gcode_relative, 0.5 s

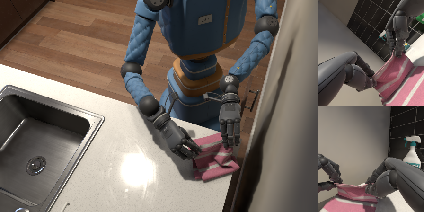R 661 -352 990, 52 55 -65, 85 -28 45, 0, tips 16 35 124, 24 48 124, 6 49 125, -13 48 120. L 678 -247 989, 73 -27 -63, -50 42 -76, 0, tips 15 -36 125, 24 -50 125, 6 -51 125, -13 -48 121. Camera 990 -549 1817, -55 15 -82, 38 92 -8

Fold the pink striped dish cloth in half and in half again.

T1 G91 G1 X37.8 Y-0.5 Z70.7 A3.2 B9.7 C6.9 S0.0
T2 G91 G1 X24.7 Y-1.3 Z64.4 A-3.0 B-3.2 C-4.0 S0.0
